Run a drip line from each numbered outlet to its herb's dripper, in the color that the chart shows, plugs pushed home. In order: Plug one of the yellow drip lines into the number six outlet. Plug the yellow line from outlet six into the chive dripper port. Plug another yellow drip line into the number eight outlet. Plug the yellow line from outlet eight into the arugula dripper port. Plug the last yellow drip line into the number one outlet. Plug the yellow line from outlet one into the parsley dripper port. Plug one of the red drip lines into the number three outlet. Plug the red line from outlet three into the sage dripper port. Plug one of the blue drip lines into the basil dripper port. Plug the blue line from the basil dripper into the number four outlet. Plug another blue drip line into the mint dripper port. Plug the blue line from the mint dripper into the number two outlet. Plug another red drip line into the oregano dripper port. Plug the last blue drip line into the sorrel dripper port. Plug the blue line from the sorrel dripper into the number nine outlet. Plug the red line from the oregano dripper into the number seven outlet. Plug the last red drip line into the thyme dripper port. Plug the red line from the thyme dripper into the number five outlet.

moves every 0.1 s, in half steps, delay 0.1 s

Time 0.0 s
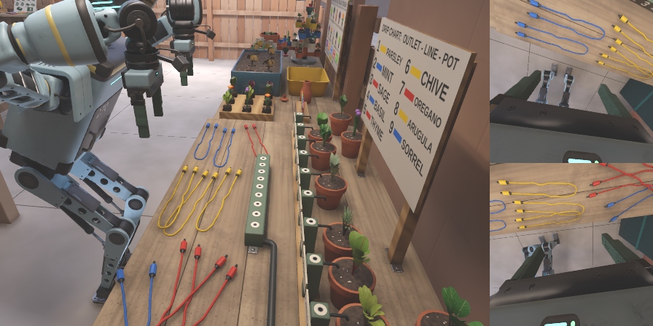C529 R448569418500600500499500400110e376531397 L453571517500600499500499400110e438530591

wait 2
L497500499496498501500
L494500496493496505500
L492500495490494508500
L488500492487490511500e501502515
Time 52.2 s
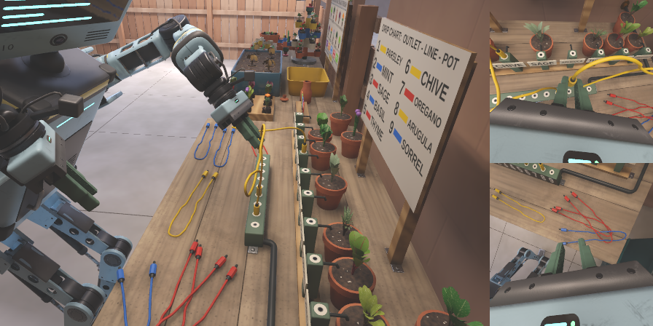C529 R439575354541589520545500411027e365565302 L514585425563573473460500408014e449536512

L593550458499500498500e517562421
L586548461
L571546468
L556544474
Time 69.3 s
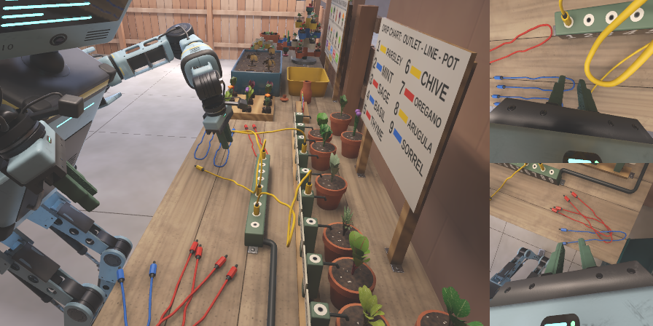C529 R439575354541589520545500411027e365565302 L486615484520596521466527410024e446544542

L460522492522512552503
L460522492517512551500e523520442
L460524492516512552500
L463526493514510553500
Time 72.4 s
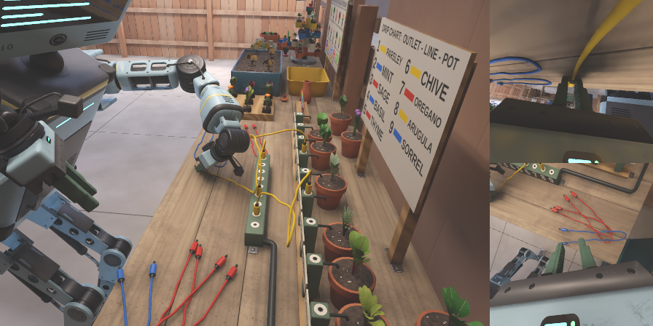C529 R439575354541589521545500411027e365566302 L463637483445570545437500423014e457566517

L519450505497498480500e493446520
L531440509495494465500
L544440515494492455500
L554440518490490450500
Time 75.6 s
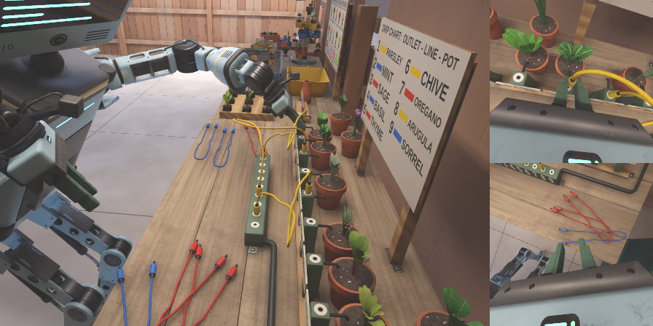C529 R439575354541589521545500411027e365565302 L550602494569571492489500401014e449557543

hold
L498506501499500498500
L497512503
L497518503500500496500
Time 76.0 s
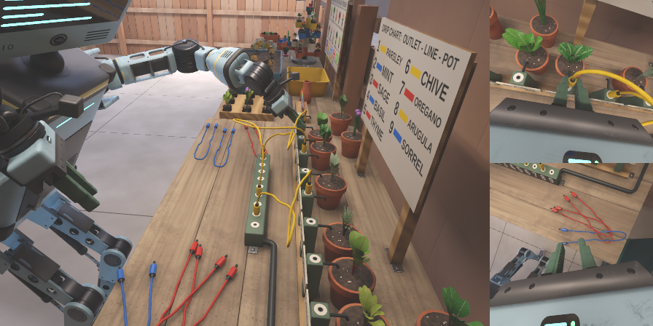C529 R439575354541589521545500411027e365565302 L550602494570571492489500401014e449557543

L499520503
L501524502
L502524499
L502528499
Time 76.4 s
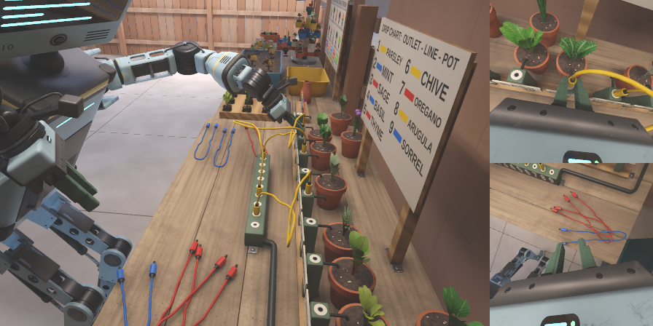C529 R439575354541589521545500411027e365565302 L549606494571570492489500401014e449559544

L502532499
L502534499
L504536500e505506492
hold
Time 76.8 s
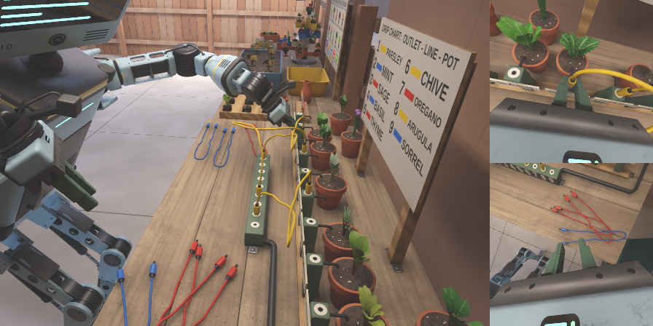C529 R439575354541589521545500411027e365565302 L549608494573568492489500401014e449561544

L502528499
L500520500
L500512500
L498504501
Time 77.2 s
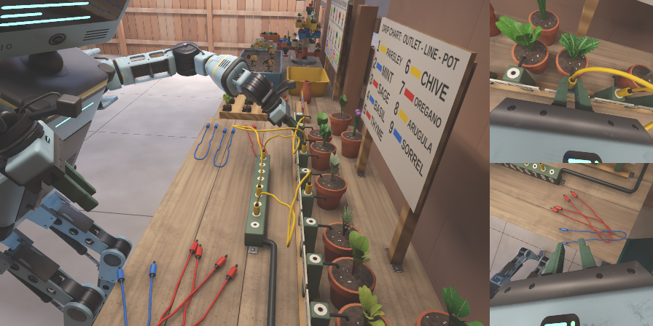C529 R439575354541589521545500411027e365565302 L549608494573568492489500401014e449560544

L498496501
L496494500
hold
hold
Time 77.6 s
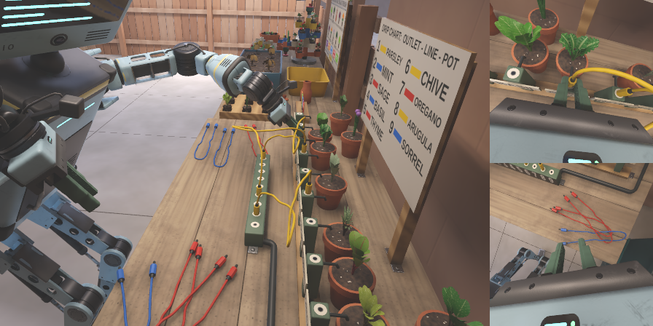C529 R439575354541589521545500411027e365565302 L549608494572569492489500401014e449560544

L496494500500500500510
hold
hold
hold
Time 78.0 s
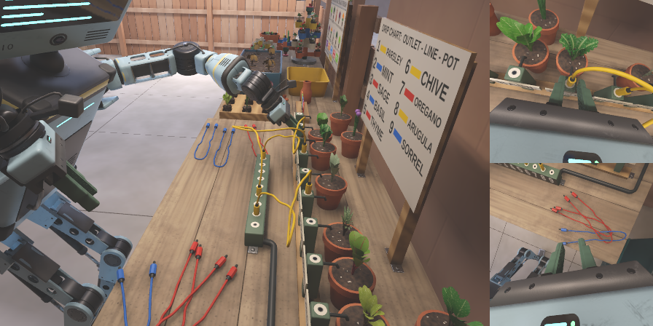C529 R439575354541589521545500411027e365565302 L549607494572569492489500401024e449559544

hold
L494494502
L484484502
L467470504
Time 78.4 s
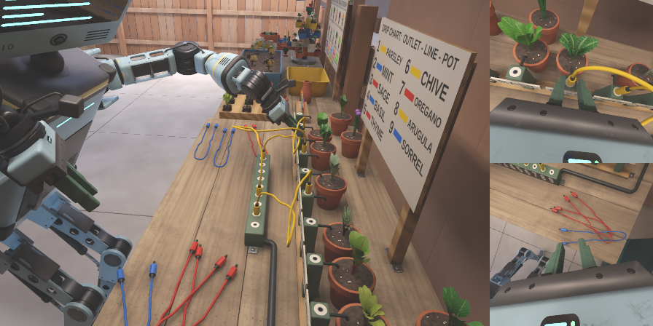C529 R439575354541589521545500411027e365565302 L548607494571570492489500401024e449559545

L451460506
L431448509e467466547
L416440511e458462552
L406438512e452466555
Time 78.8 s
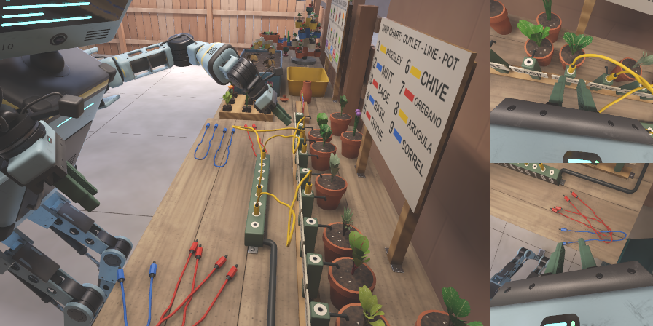C529 R439575354541589521545500411027e365565302 L535597496572569492489500401024e444554553

L402442514503500503500
L414452520508504505500
L430472531516506509500
L454498543528510513500
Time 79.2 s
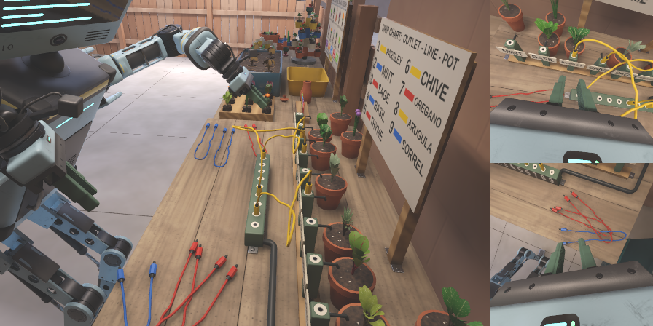C529 R439575354541589521545500411027e365566302 L515585500570571494487504401024e433548564

L475518552537514518500
L492534563545516521500e496488500
L502542568548518525500
L504544567547520527500
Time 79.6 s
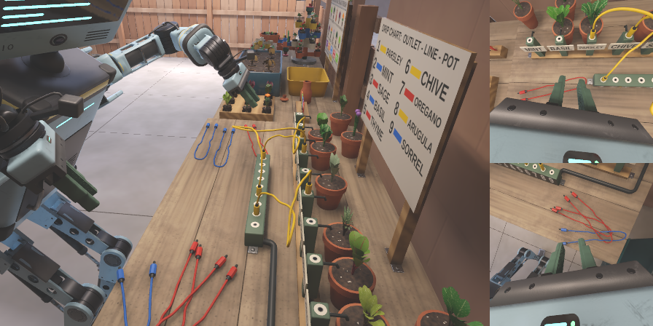C529 R439575354541589521545500411027e365566302 L511590512560579509474530408024e430546567

L502546568546520530500
L503544570544520532500
L503544570541520534500e516496481
L504544567540522536500e515502484
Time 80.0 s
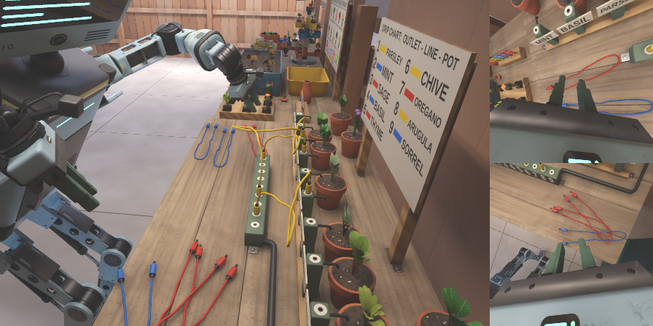C529 R439575354541589521545500411027e365565302 L511600527543586529451549428024e432546565

L504544567538522537503e522524485
L502546568535522540500
L504544567533522541500
L504542567531522542500
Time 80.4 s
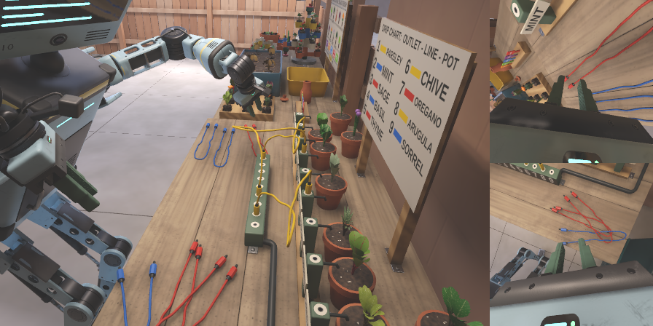C529 R439575354541589521545500411027e365565302 L512608540526586544429548449027e437549561

L502544566528522545500
L502546566527520548500
L503546563524520546500
L503542552521518543500
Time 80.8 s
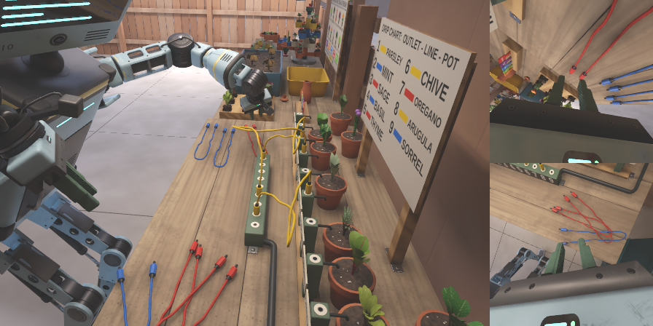C529 R439575354541589520545500411027e365565302 L512620557503579561407524474027e442554555

Re500500500 L501536542516514537500e525542469
L501526530510510526500
L500516517506506515500
L501506508505504507500
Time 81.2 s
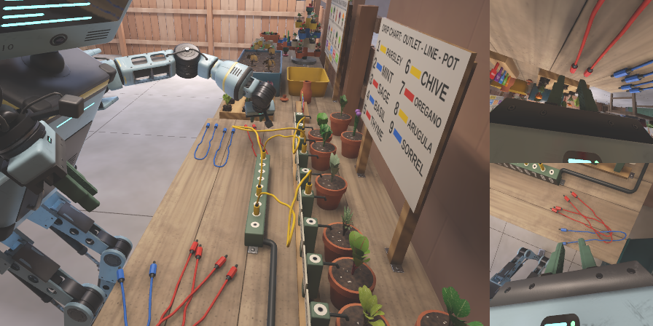C529 R439575354541589521545500411027e365565302 L512626566490572569401502484027e448562548

L501504504
L501502502500500500500
L500500500
hold
hold
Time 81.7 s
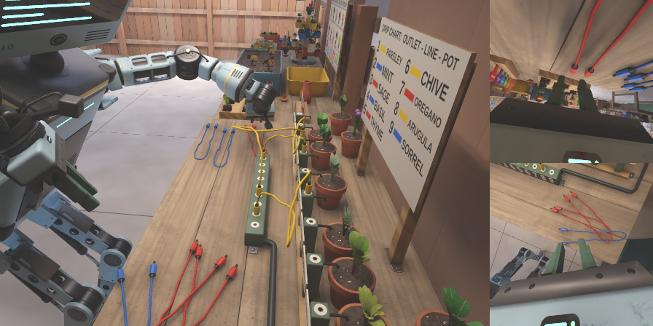C529 R439575354541589521545500411027e365565302 L513627566490571570401500485027e448564547

hold
L496514512500498500500
L492528524
L491538527500498500500
L493540522500498500500
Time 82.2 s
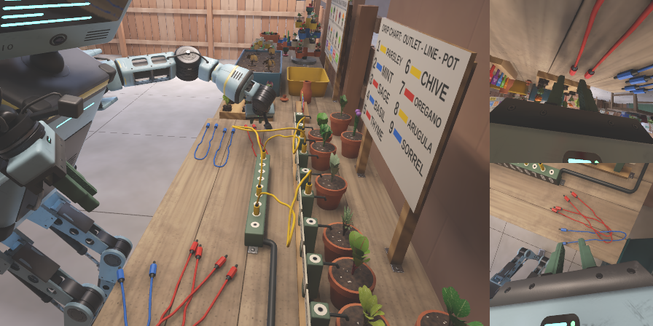C529 R439575354541589521545500411027e365565302 L512630569489571570401500484027e448565548

L498532511
L499520503
L499510498
L500504500
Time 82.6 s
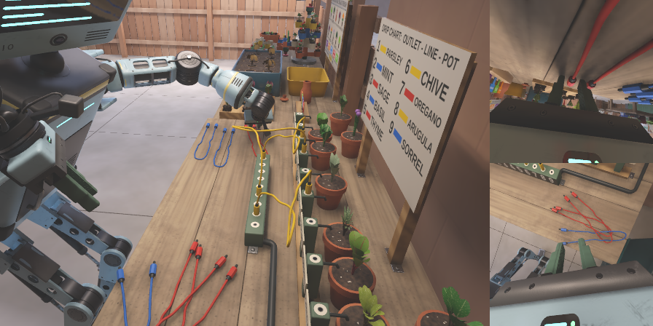C529 R439575354541589521545500411027e365565302 L511637572488571570401500483027e448569549

L500504500500500500474
hold
hold
hold
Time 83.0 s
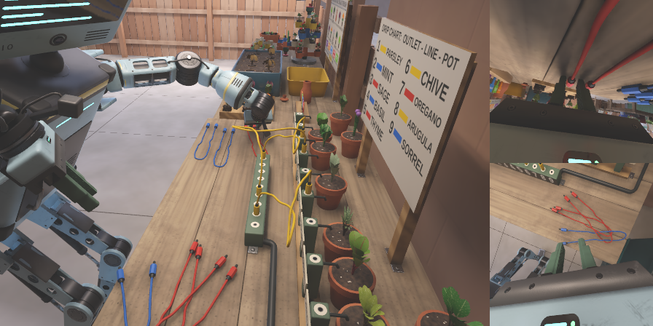C529 R439575354541589521545500411027e365565302 L511637572488570570401500483021e448569549

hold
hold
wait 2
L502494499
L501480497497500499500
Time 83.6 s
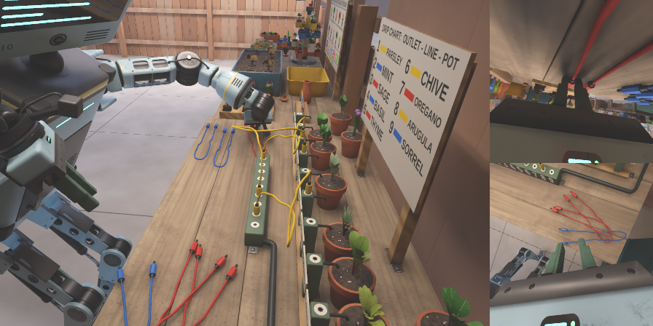C529 R439575354541589521545500411027e365565302 L511637572488570570401500483013e448569549

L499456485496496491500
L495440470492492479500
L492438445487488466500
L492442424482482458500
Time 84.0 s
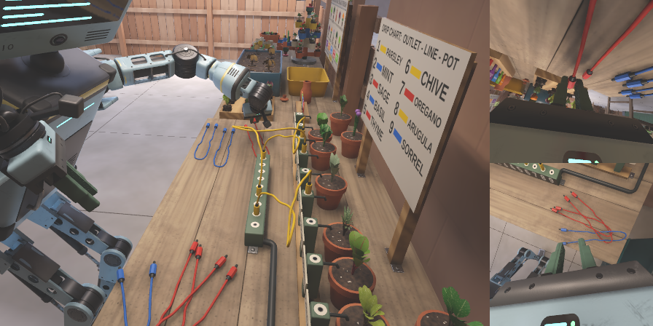C529 R439575354541589521545500411027e365565302 L510627567494575566403511479015e445564553

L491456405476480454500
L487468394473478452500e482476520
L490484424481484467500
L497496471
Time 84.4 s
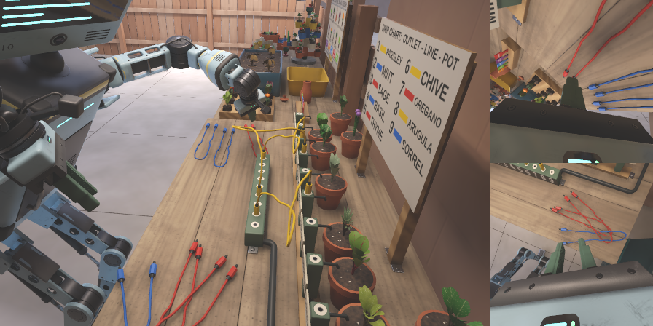C529 R439575354541589521545500411027e365565302 L508618546513583554416538462000e440557559

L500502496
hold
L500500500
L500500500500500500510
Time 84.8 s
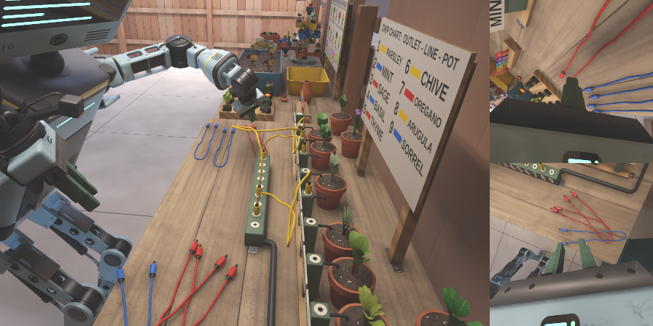C529 R439575354541589521545500411027e365565302 L508618545514584553417539460000e440556560

L501502508501502504506
L503504518506504510506
L506506532510506520500
L508510544513508527513
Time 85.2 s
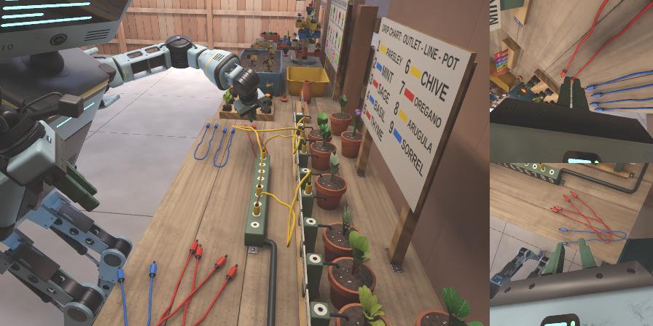C529 R439575354541589521545500411027e365565302 L508618547511583555414535463008e440557559

L510518554515510535500
L511526558518512540506
L509530552517512539500
L508528542515510533500
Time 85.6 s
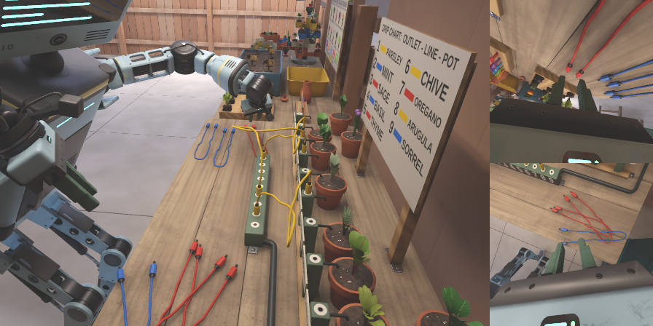C529 R439575354541589520545500411027e365565302 L511623559493577564405514473025e445560553

L504522528510508522500
L502514516505504513500
L501508508503502507500
L501502502503500501503
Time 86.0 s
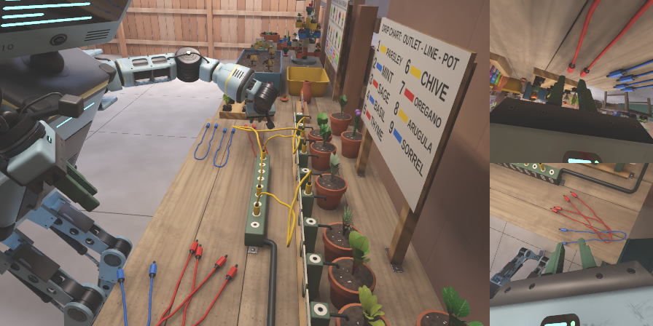C529 R439575354541589521545500411027e365565302 L511627565484571569403500478025e449565546

hold
hold
hold
hold
L499514513500502500500
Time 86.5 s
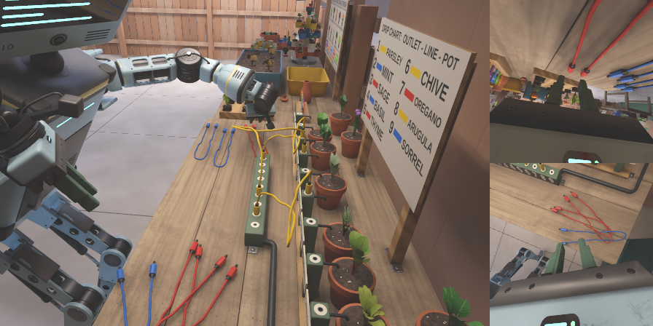C529 R439575354541589521545500411027e365565302 L511627565484570569403500478028e449566546

L497528527
L496538529e497516508
L499538524500502500500e499514503
L501530513
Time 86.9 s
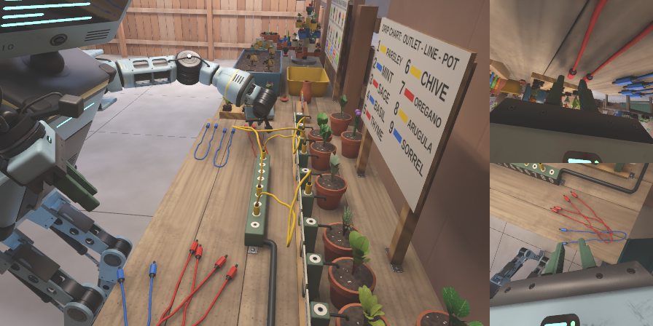C529 R439575354541589521545500411027e365565302 L511633570485570569402500479028e449568547

L500522504
L500512500
hold
hold
L500502500498500501472
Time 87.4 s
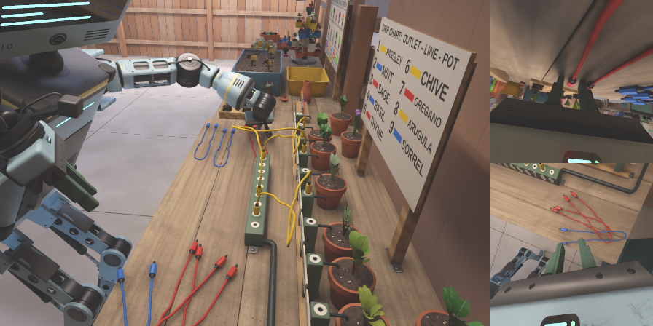C529 R439575354541589521545500411027e365565302 L511637571485570570402500479028e449571547

hold
hold
hold
hold
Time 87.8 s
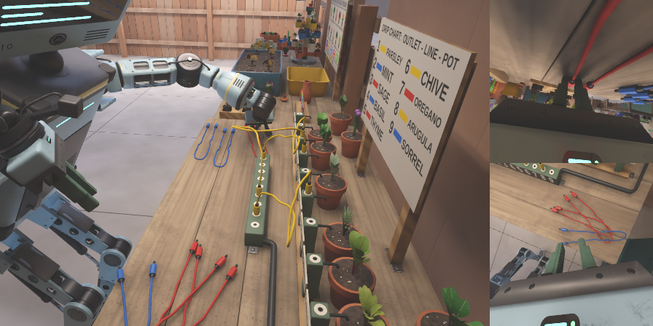C529 R439575354541589521545500411027e365565302 L511637571485571569402500479013e449571547

hold
L500492500
L501480497499500498500
L499458485498496488500
L497442469494492479500
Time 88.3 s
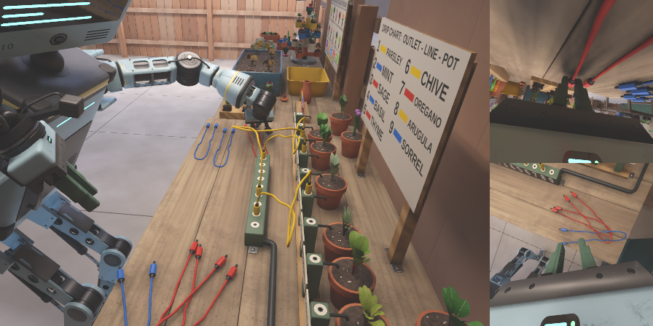C529 R439575354541589521545500411027e365565302 L511634570486571569402501479013e448569548

L495438446488488468500
Re501500502 L490442424482484460500e473452536
L490454405478480453500e475458529
L487468394475478452500
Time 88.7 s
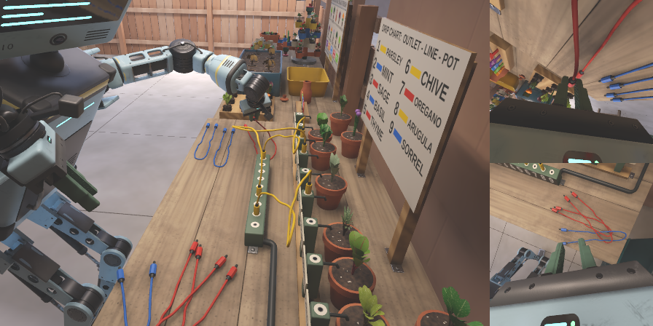C529 R439575354541589521545500411027e365565302 L509621557500580561409525468013e443560555

L487478387471478453500
L488484385470478454500
L488486385466476457500e498494501
L485486384465476458500e501496497
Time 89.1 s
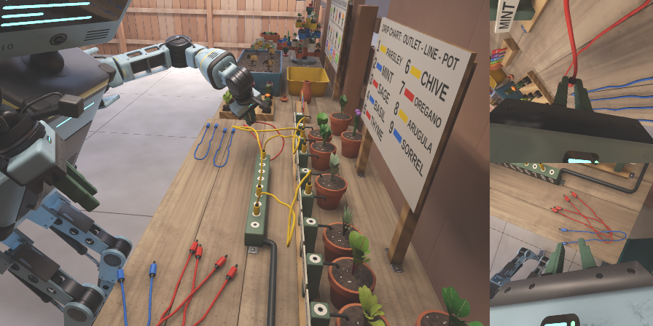C529 R439575354541589521545500411027e365565302 L507616532522587545430546446013e440556559

L487484383462476461500e504500494
L488486385460478464500e508500488
L488486385459478464500e511502485
L485484384456476468500e516506479
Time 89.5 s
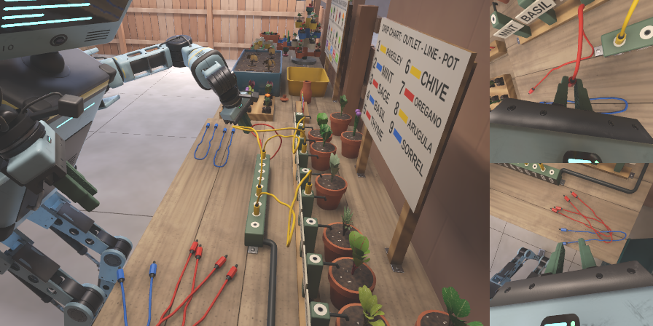C529 R439575354541589521545500411027e365566302 L504612506542587526456545422013e441556557

L485484384453476471500e518506474
L488484385451478472500
L495486391452480475500
L503494400455484479500
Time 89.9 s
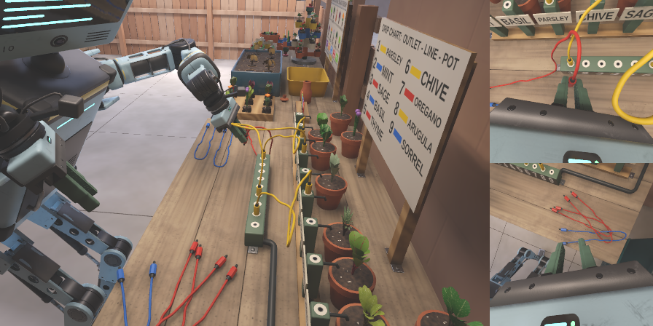C529 R439575354541589521545500411027e365566302 L502609481559581505479521404013e445557551

L524510422466488483500
L543524445477492490500e519522465
L553536471
L551540489
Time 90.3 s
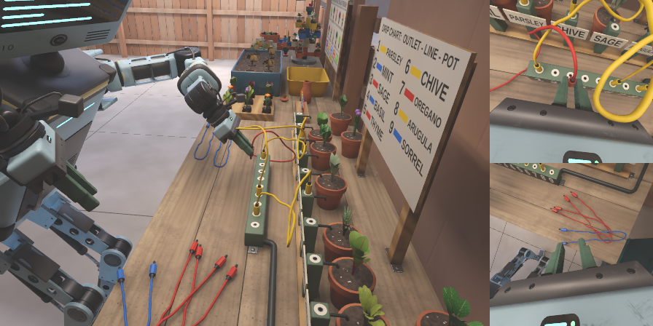C529 R439575354541589521545500411027e365565302 L508612465567574493489500401013e450563543

L535532497499500498500
L517518500
L507508502
L504504500
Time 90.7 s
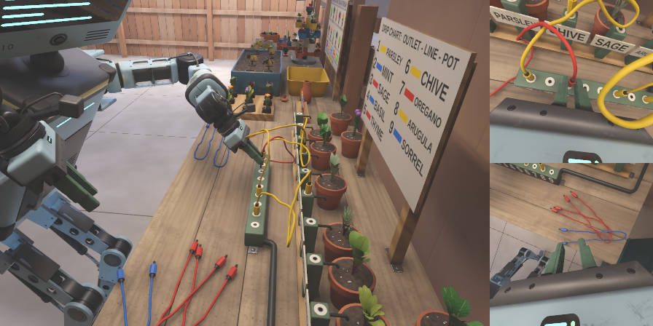C529 R439575354541589521545500411027e365565302 L514618464568573492489500401013e452567540

hold
hold
hold
hold
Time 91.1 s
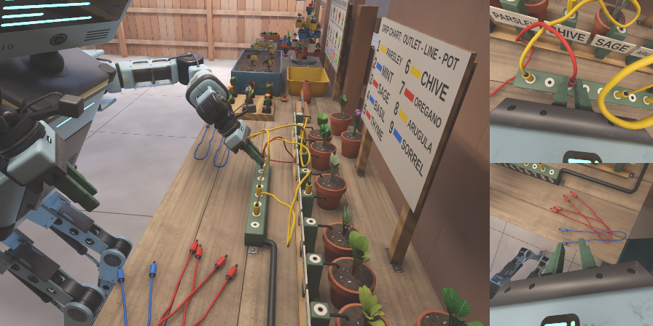C529 R439575354541589521545500411027e365565302 L515618464568573493489500401013e452567540

hold
L501506502499500498500
L499512503500500496500
L499518503500500494500
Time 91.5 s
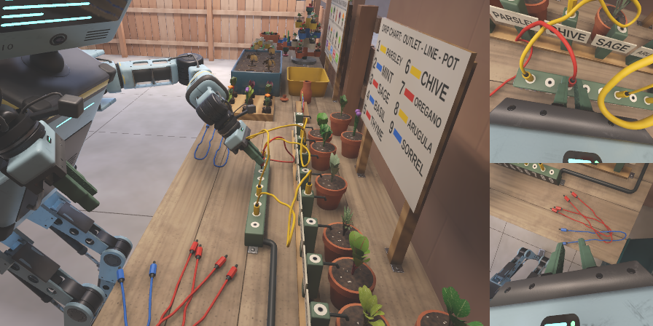C529 R439575354541589521545500411027e365565302 L515619465569572492489500401013e452568540

L501520502
L501522502499500498500
L501524502
L503530501
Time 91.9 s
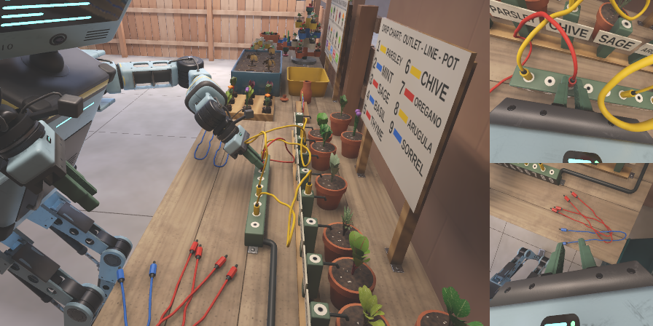C529 R439575354541589521545500411027e365565302 L515622465571570492489500401013e452571540

L503532501
L504534500e502508495
L504530500
hold
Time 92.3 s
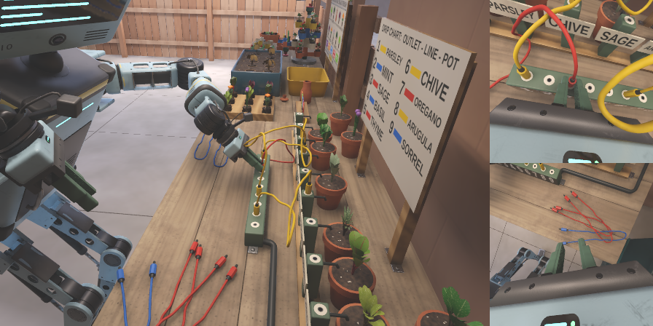C529 R439575354541589521545500411027e365565302 L515624465572569492489500401013e452572540

hold
L503522501
L501514502
L499506503
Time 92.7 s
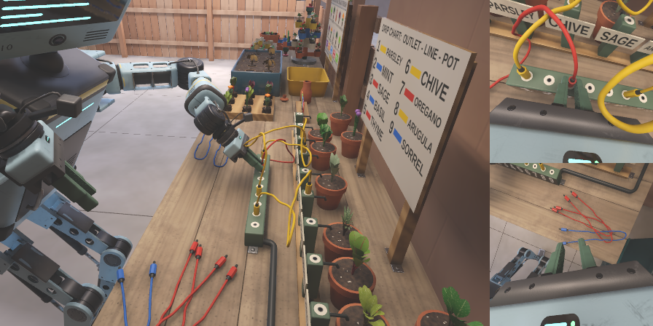C529 R439575354541589521545500411027e365566302 L515624465572569492489500401013e452572540

L499498503
L498496501
hold
hold
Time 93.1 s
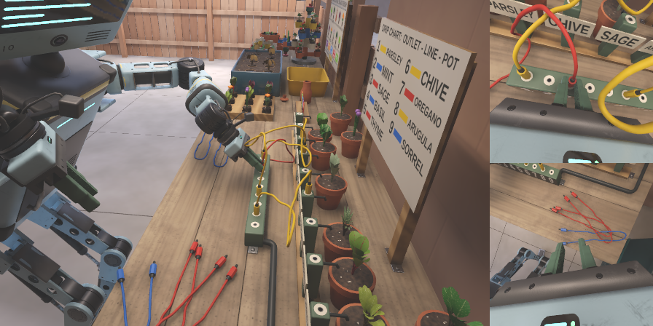C529 R439575354541589521545500411027e365566302 L515624465571570492489500401013e452572540

hold
L498496501500500500511
hold
L498498501
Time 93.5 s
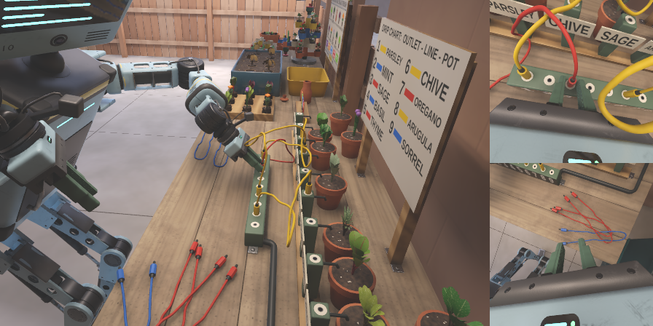C529 R439575354541589521545500411027e365566302 L515624465571570492489500401023e452572540

hold
L496496501
L488488502
L477474502
L463460504e493472515
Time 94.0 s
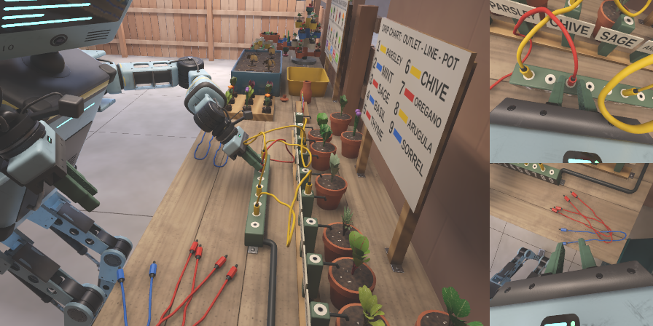C529 R439575354541589521545500411027e365566302 L514623465571570492489500401024e451571541

L453450512505500502500
L448446520511502506500
L455456532518506514500
L468476546529508521500
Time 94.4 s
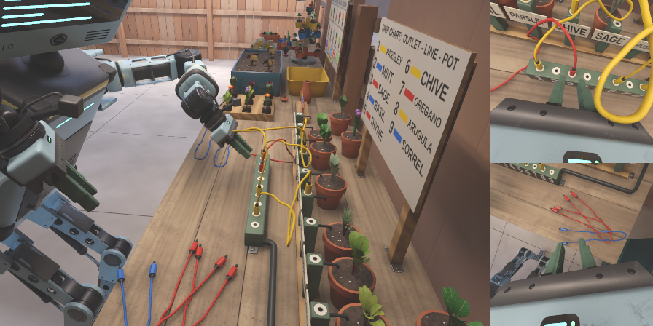C529 R439575354541589521545500411027e365565302 L505614467570571493488502401024e449564545

L482496558538512526500
L492510567543514533500
L495518570543514539500e497474497
L495520570543516539500
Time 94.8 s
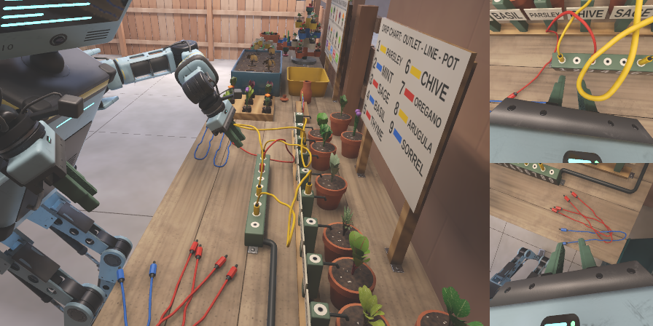C529 R439575354541589521545500411027e365565302 L499609478557582506479522405024e447558548

L495518570539518541500
L495518570536518544500
L497518570534518545500
L495518570532518545500
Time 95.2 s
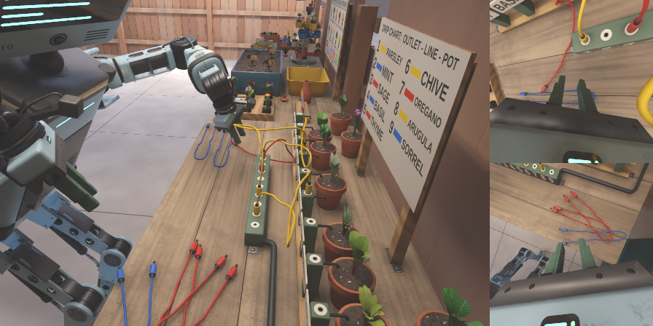C529 R439575354541589521545500411027e365565302 L498614493532591527457539419024e447555547

L494518569529518549503
L494518569526518550500
L493522567522518552500e512500474
L495526564521516554500e515498462
